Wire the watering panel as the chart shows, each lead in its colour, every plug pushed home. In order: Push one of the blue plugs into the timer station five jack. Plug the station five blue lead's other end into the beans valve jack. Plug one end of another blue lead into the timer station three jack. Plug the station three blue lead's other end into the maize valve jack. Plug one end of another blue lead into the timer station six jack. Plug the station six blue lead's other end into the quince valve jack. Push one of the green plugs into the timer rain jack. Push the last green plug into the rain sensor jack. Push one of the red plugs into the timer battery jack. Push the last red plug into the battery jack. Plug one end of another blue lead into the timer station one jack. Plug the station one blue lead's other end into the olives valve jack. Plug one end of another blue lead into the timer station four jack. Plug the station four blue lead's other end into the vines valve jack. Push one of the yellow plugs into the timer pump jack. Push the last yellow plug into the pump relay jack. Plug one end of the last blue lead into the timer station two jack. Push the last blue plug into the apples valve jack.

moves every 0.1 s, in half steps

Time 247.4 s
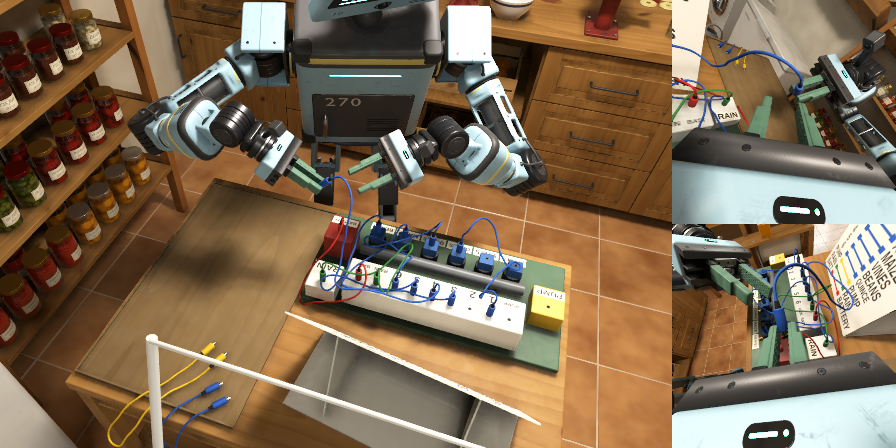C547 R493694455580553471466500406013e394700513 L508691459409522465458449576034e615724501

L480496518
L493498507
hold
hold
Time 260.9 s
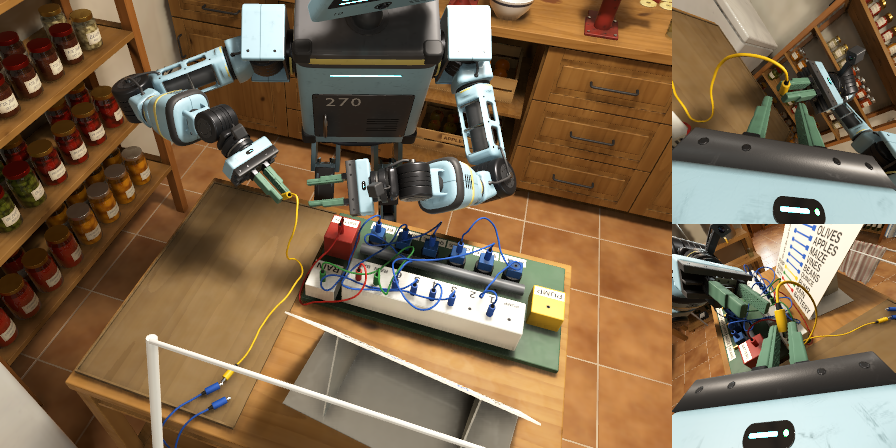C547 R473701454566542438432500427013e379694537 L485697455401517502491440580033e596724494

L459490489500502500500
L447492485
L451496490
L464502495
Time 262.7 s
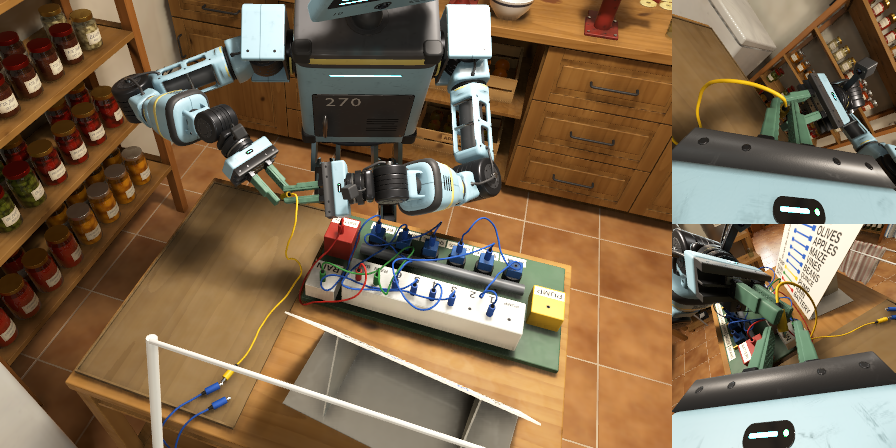C547 R473701454566542438432500427028e379694537 L474696453401517503492440580013e585721490

R489498511 L506496497
R478496517500500502503 L517488492
R465496510499502506500 L532482488
R457500488500506512500 L542484483
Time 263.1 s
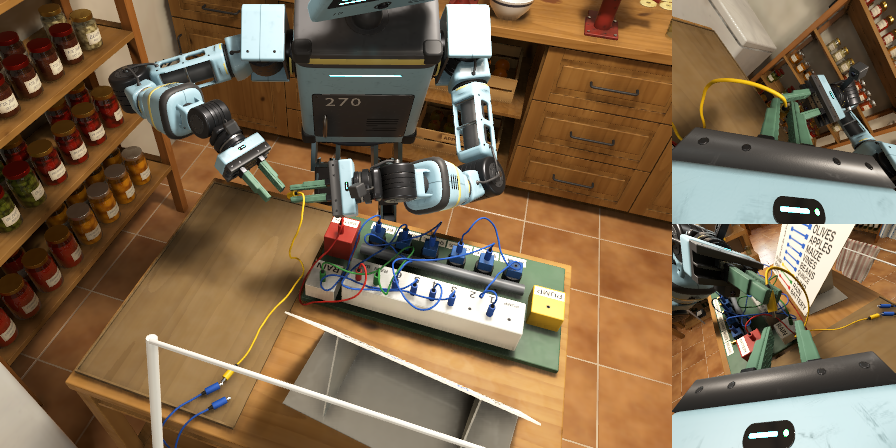C547 R467700456564544437431498428031e377690541 L479694451401517503492440580013e587720490

R456510450503512521500 L542490483
R462518417505516527500e524524437 L532496486
R469524397504518531500e537526414 L517498492
R469526393504518533500 L506500497
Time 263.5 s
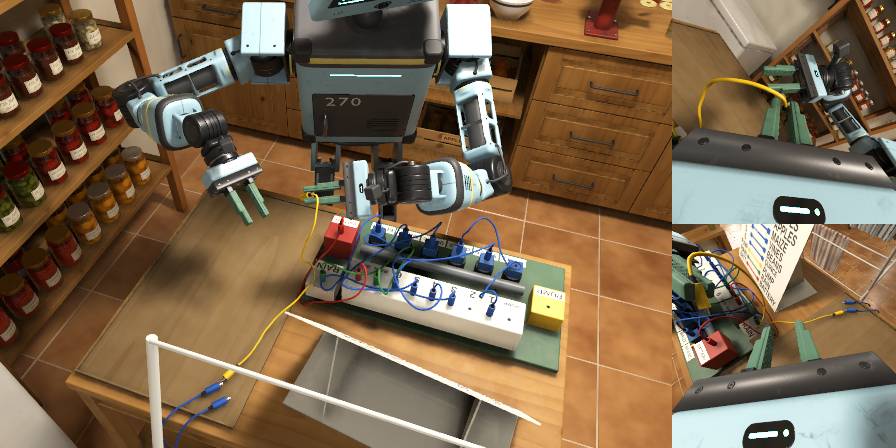C547 R460704441549556433426487434031e381694531 L484693449401517503492440580013e591719490

R467532395506518533500
R467538395506520533500
R467542393506520535500
R467544393508518535500
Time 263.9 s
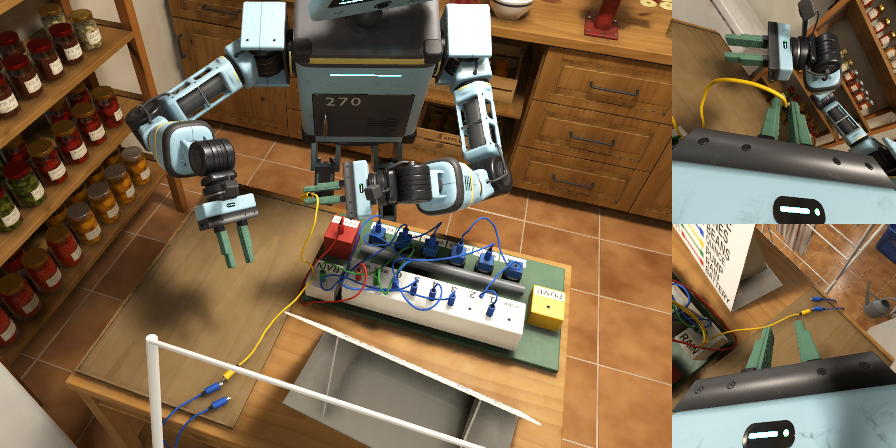C547 R452713415522569431423469444031e393697513 L484693449401517503492440580013e591719490

R467546395508518533500
R469548399506518531500
R468554401508516531500
R470556403508516531500
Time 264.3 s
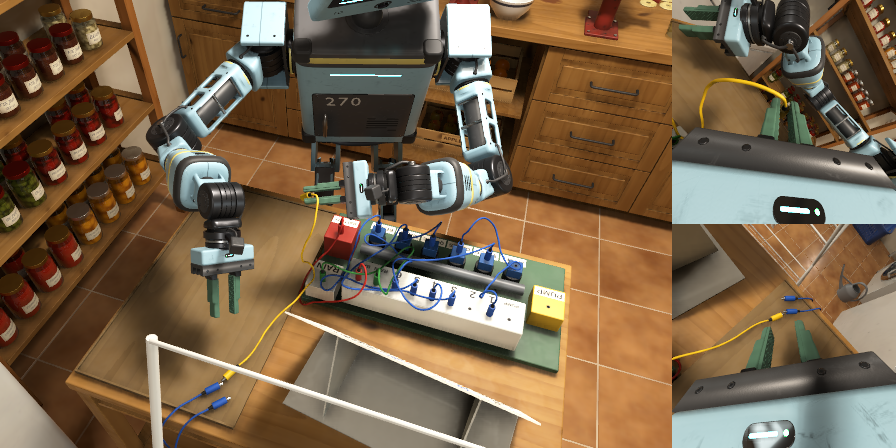C547 R445724394497576435425455451031e409697498 L484693449401517503492440580013e591719490

R474550416507514527500
R479544429505512525500
R480536439505510521500
R484530450504508517500 L500500500
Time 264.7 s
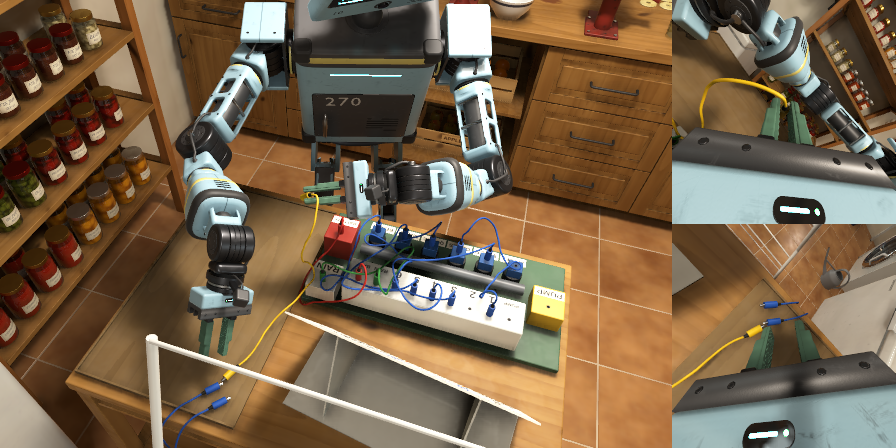C547 R441733379479577440430446454031e428694487 L484693449401517503492440580013e591719490

R490520466505492523500
R496510485513458542500
R499502496521428557500
R498500500526418564500
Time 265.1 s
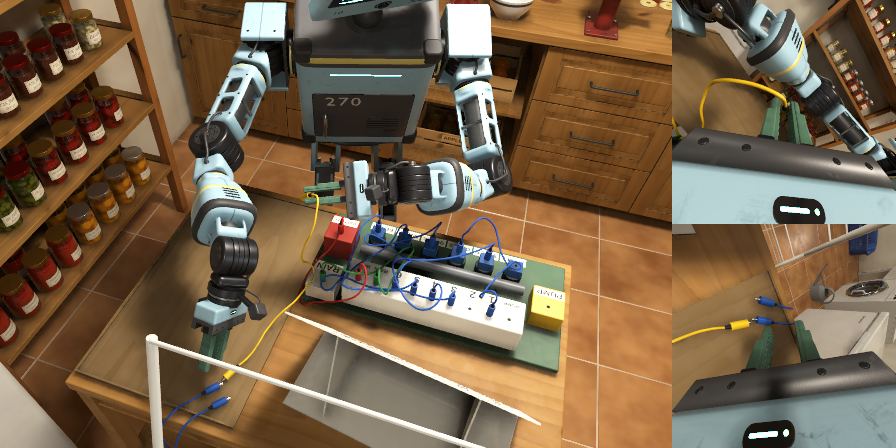C547 R440735376475576441463436433031e436691484 L485693448401517503492440580013e591719490

R500500500526416566500
R502500500528416566500
R500500500528416566500
R502498498526416564500
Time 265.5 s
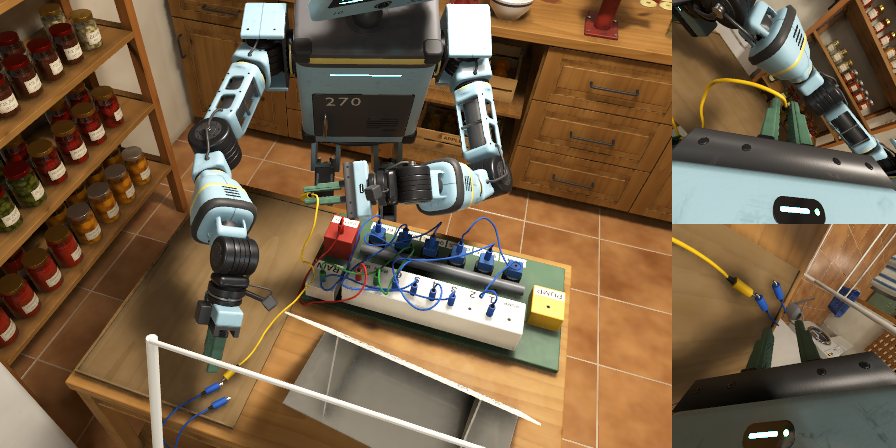C547 R440734376475576441549457424031e435689483 L484693448401517503492440580013e591719490

R500502500526416564500
R500500500528416566500
R500500500523430555500
R502500500512462530500
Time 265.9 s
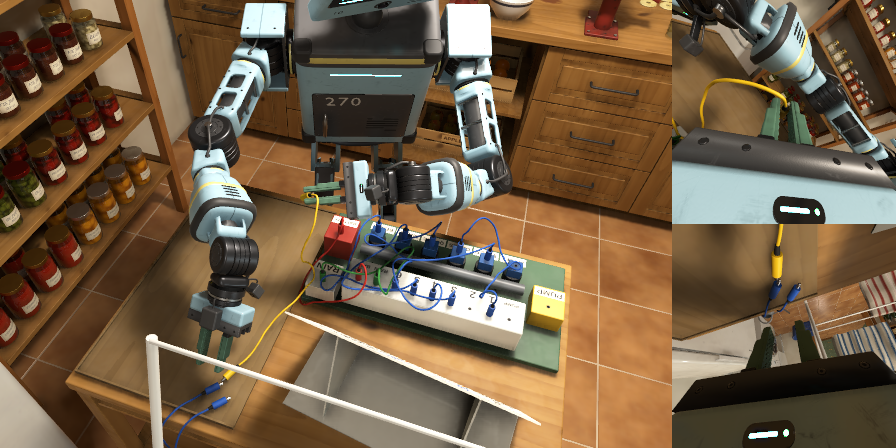C547 R440735376475577441591498460031e435687483 L484693448401517503492440580013e591719490

hold
hold
R504514502
R509532507
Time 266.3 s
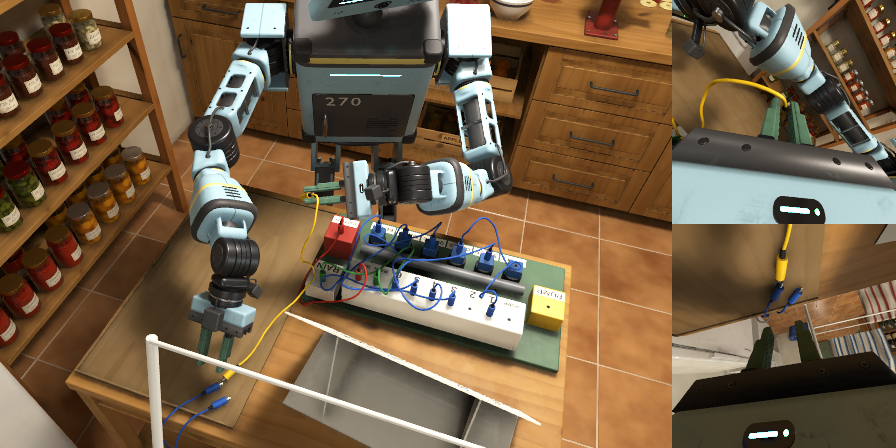C547 R440737376475577441592500461031e435687483 L484693449401517503492440580013e591719490

R513556512500502500500
R515568512500504500500
R513566510
R507550505500502500500
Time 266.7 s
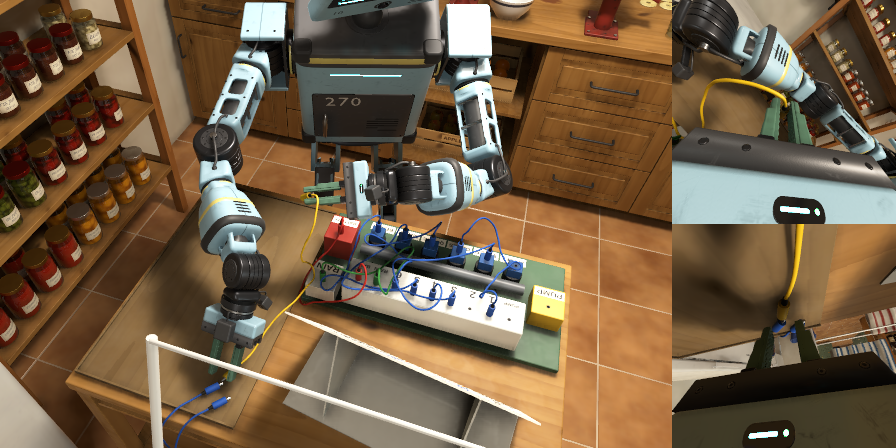C547 R443750379474577441591500459031e436693484 L484693448401517503492440580013e591719490

R500534502
R502520500
R500510502
hold
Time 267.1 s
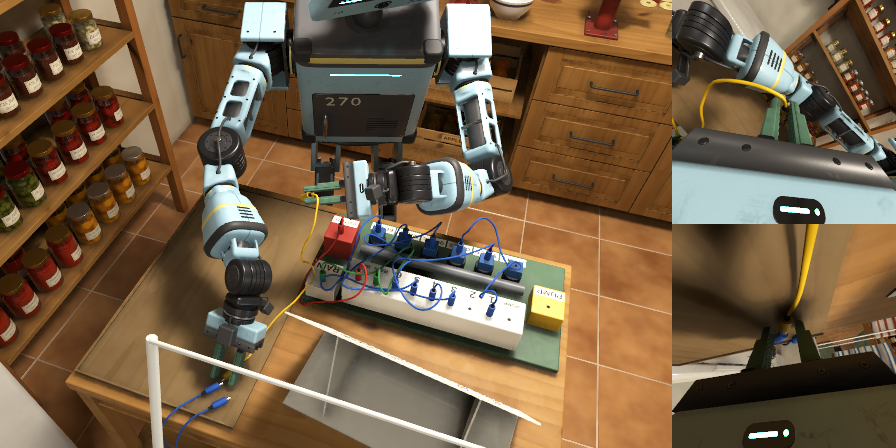C547 R443753379474576441591500459031e438696484 L484693449401517503492440580013e591719490

hold
R500504500500500500469
hold
hold
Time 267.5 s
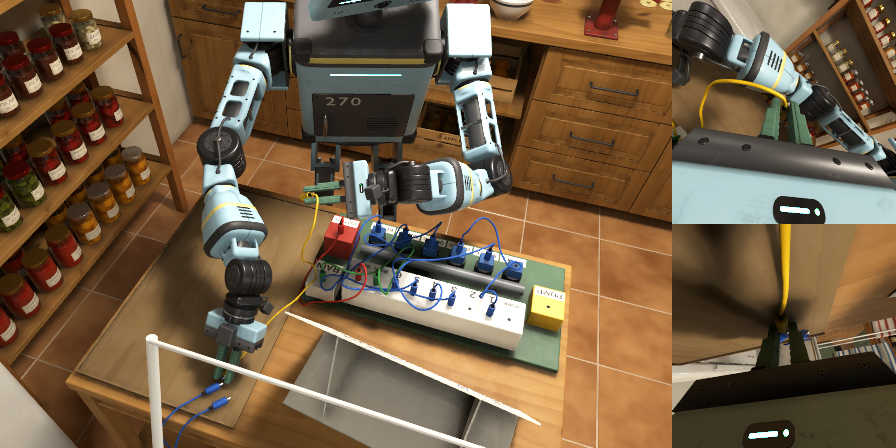C547 R443753379473576441591500459013e438696484 L484693449401517503492440580013e591719490

hold
hold
hold
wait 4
R500490500
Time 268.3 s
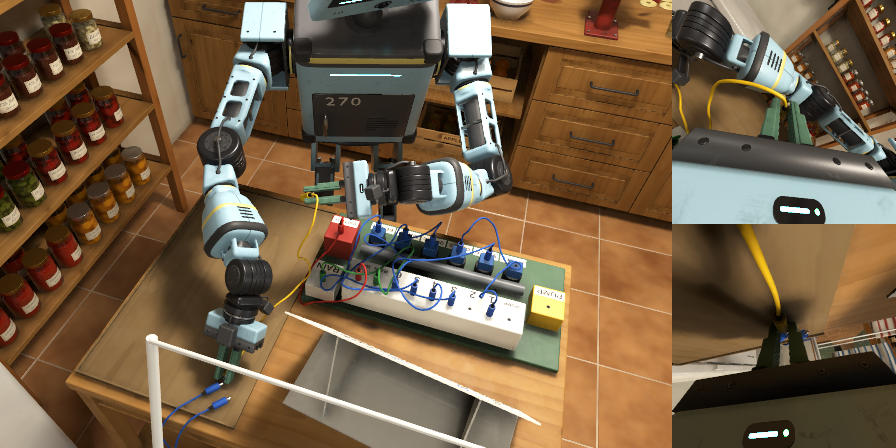C547 R443753379473576441591500459013e438696484 L484693449401517503492440580013e591719490

R500474500
R498452500
R500444500
R500456500 L504500499
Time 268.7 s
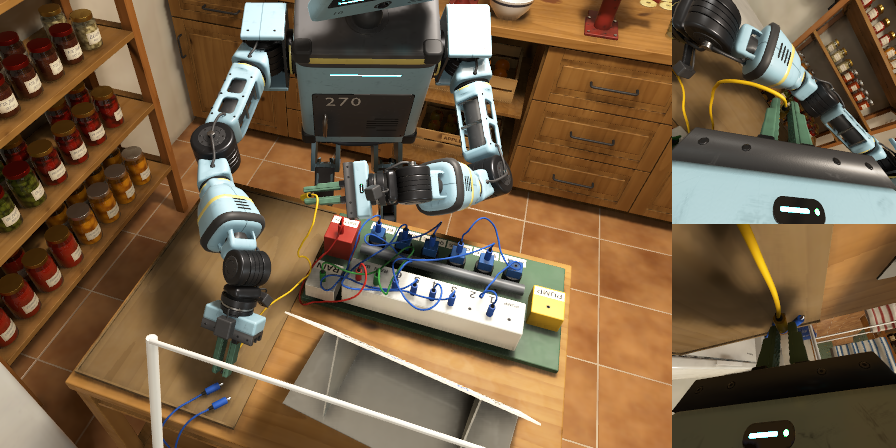C547 R443746379474576441591500459013e435691484 L484693448401517503492440580013e591719490

R500478500499506496500 L513502494498500498500
R500492500489534472500 L537504481495498491500
R500498498478566449500 L561502467490496487500
R500502500474580438500 L582504458486496484500
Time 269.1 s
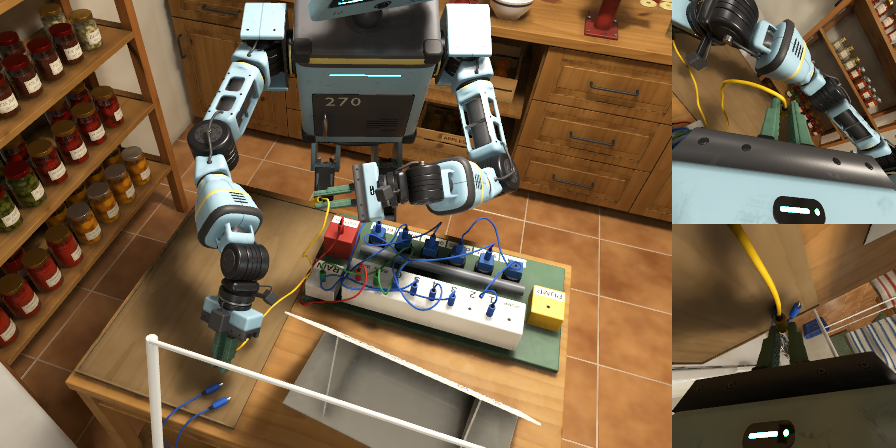C547 R443742379474577441582485444013e435691484 L490693446402521501489443581013e596717490

R500500500472584436500 L595506452484494480500
R500498500472584436500 L599506450485494478500
R502498500473578440500 L599506450482494480500
R509488509485550460500 L601506448482496480500
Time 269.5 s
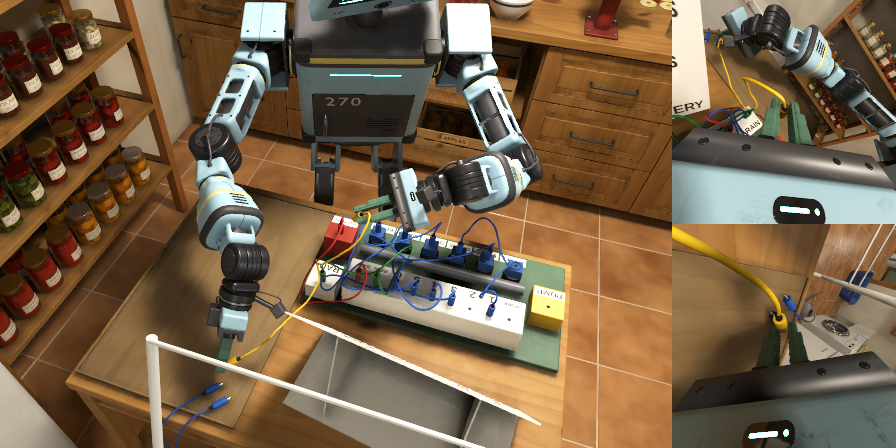C547 R443742379474577442519445419013e435693484 L510695435406535494478455586013e608710490

R520476521497518479500 L601506448485496478500
R536454535504502486500 L599504448485494478500
R550438547508500483500 L599506448482494480500
R560426554511502479500 L601506450482494480500
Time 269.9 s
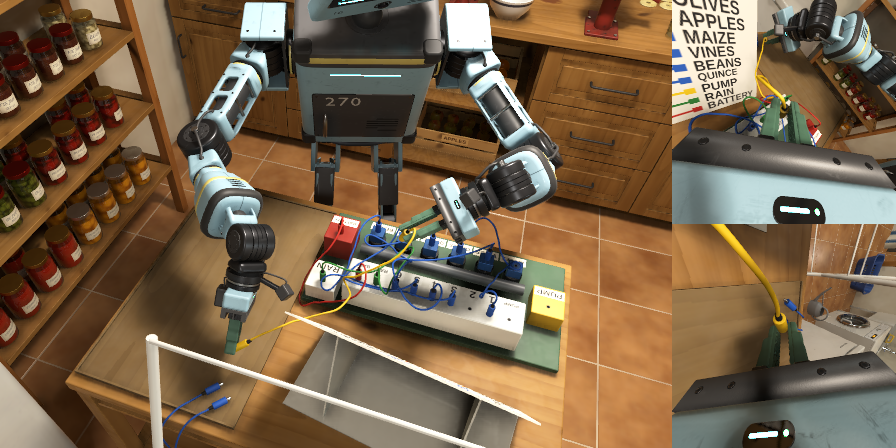C547 R450733386480580444496442419013e428691486 L535696423414549484467472590013e617703491

R563424558511502479500 L601506448485494478500
R565422561513500479500e488480502 L602506446485494478500
R563424558513500479500 L599506448482494480500
R567430561513500477500 L597510450484494482500
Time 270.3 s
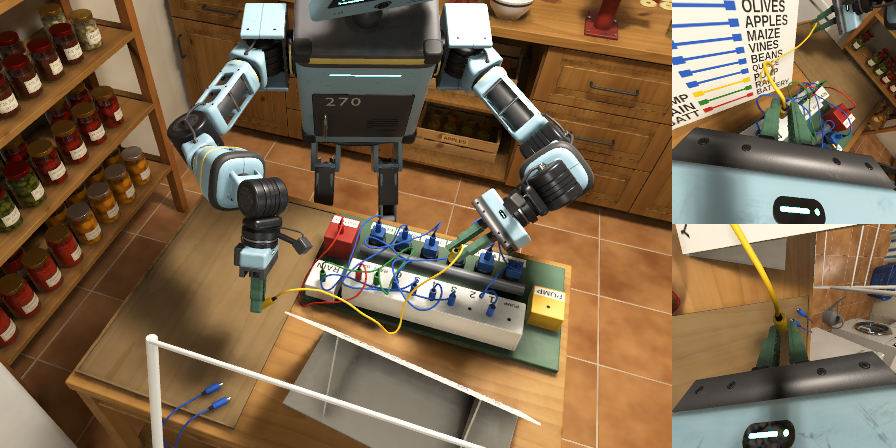C547 R464716398493587451486450414013e425686487 L557697411424559474460489591013e623697491

R570436565513500477500 L588512455486494482500
R574440568515500476500 L574522461490496487500
R576442570517502476500 L558532469495498493500
R577444572517502476500 L547542476
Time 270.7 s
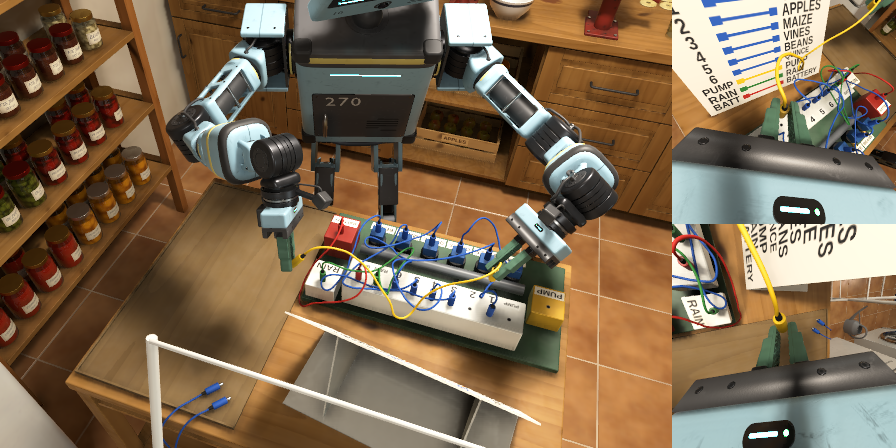C547 R479703413508591460477462410013e426682486 L574702403430564468458500591013e625694492

R579448573517500476500 L543544479
R581456575517500476500 L539544479
R583462577519502476500 L537546481
R585470579521502475500 L530552484
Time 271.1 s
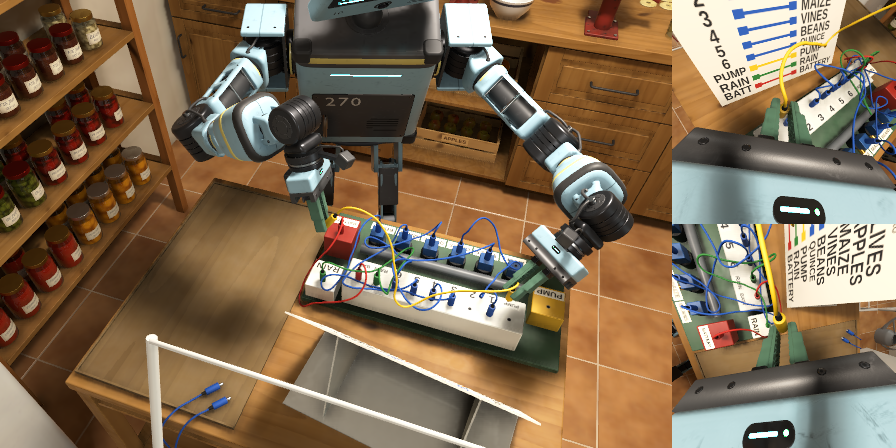C547 R496693429523593471470478407013e430681484 L583712399431564468458500591013e623695491

R587478580521502475500e517494494 L524556489
R581488573519502476500e517496494 L511550493
R573496562517500480500e521508495 L502540496
R555510539512500487500 L500524500
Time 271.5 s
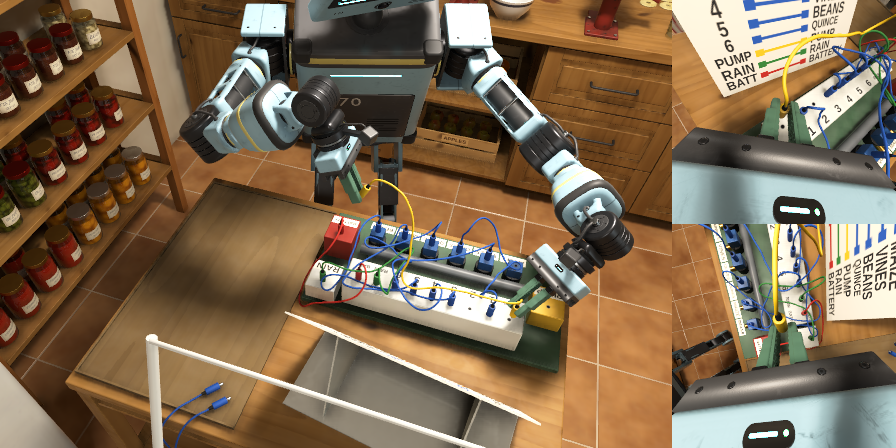C547 R513690444538591483467496406013e434681483 L586722397431564468458500591013e622698491

R536522515505500493500 L500512500
R518518502502500496500
R506508501 L500500500
hold
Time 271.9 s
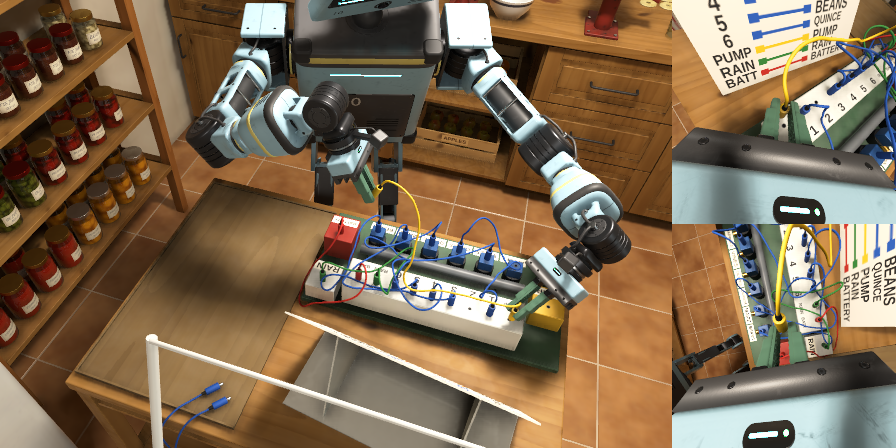C547 R518693446541590485467500406013e436683483 L586724397431565468457500590013e622698491

hold
hold
hold
L501504504
